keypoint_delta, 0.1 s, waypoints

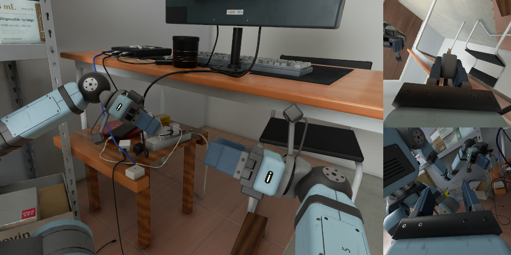R 52 192 396, -92 -19 33, 27 29 92, 60. L -87 234 612, 85 50 -14, -1 29 96, 25. Camera 444, 1 36 93, 100 -4 0

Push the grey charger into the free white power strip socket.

R493497478500502498500502498 L470508528486512503491528551
